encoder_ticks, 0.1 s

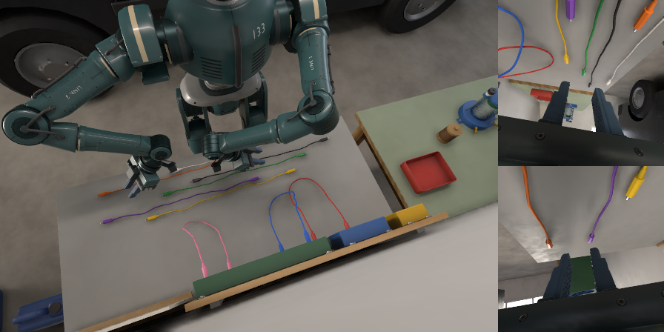R joints 75 69 -126 136 -152 103 -22, 273 -399 891, 20 -67 -71, 96 27 2, 26. L joints 89 -13 -120 94 -82 105 12, 293 39 925, 4 72 -69, -100 7 2, 32. Torso joints 458. Base. Camera 639 -160 1760, -36 17 -92, 31 95 5
2906,2828,616,3593,317,3224,1793,26,3062,1899,681,3117,1117,3244,2183,32,458,0,0,2048

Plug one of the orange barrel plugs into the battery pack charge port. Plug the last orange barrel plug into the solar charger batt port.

2905,2921,614,3581,324,3195,1789,26,3002,1844,685,3033,1165,3242,2279,32,458,0,0,2048
